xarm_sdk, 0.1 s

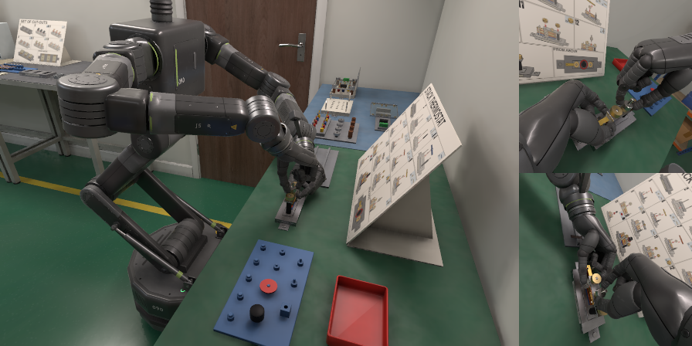R 511 -299 72, 0 0 -100, 65 76 0, 7, tips 15 31 125, 15 63 125, 6 43 74, -10 40 66, -21 39 59. L 513 -265 34, -32 -82 -47, -93 36 0, 5, tips 16 -32 124, 16 -61 125, 7 -44 66, -10 -42 58, -22 -41 53. Base. Camera 628 -962 491, -25 83 -50, 95 30 1
right.set_servo_cartesian([510.7, -299.0, 72.1, 179.9, -0.1, 139.1])
right.set_gripper_position(64)
right.move_thumb(14.9, 30.9, 124.6)
right.move_index(15.2, 62.8, 125.4)
right.move_middle(6.4, 43.4, 74.2)
right.move_ring(-10.0, 40.5, 65.5)
right.move_little(-21.0, 39.2, 59.1)
left.set_servo_cartesian([513.0, -265.4, 33.7, -179.6, -62.0, -111.4])
left.set_gripper_position(47)
left.move_thumb(15.6, -32.4, 124.0)
left.move_index(15.6, -61.4, 124.8)
left.move_middle(6.7, -44.1, 65.6)
left.move_ring(-9.9, -41.7, 58.4)
left.move_little(-21.6, -40.9, 53.2)
base.move(0.0, 0.0, 0.0)

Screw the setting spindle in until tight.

right.set_servo_cartesian([510.1, -298.3, 71.1, 179.9, 0.0, 139.4])
right.set_gripper_position(20)
right.move_thumb(14.9, 32.7, 124.6)
right.move_index(15.7, 58.0, 125.4)
right.move_middle(6.3, 43.5, 74.1)
right.move_ring(-10.0, 40.4, 65.4)
right.move_little(-20.6, 39.2, 59.1)
left.set_servo_cartesian([513.1, -265.1, 34.0, -179.7, -62.0, -111.4])
left.set_gripper_position(0)
left.move_thumb(16.0, -38.8, 122.4)
left.move_index(16.1, -57.6, 123.8)
left.move_middle(6.7, -44.1, 65.7)
left.move_ring(-10.0, -41.6, 58.3)
left.move_little(-21.4, -40.9, 53.3)
base.move(-0.1, 0.1, 0.0)
